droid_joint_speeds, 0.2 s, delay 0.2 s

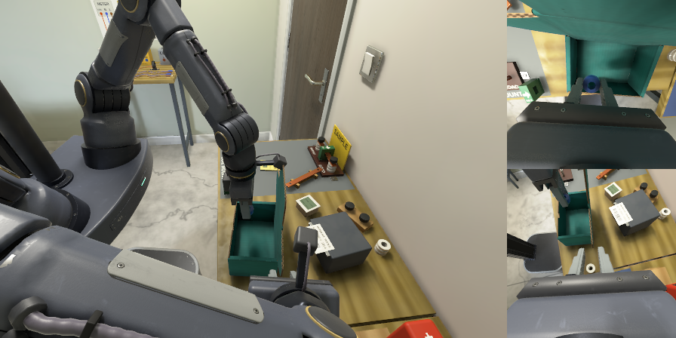R joints 23 48 10 66 14 73 -111, 573 -242 180, 0 67 -74, 100 0 -1, 24. L joints -34 56 -8 87 -20 45 44, 493 -32 110, 9 0 -100, 1 -100 0, 32. Torso joints 576. Base. Camera 527 -431 579, -3 77 -64, 100 6 1

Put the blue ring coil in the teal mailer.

[0.00, 0.00, 0.00, 0.01, 0.00, -0.01, 0.00, 0.78, 0.11, 0.35, 0.01, -0.05, -0.14, -0.29, 0.14, 0.74, 0.003, 0.000, 0.000, 0.00]
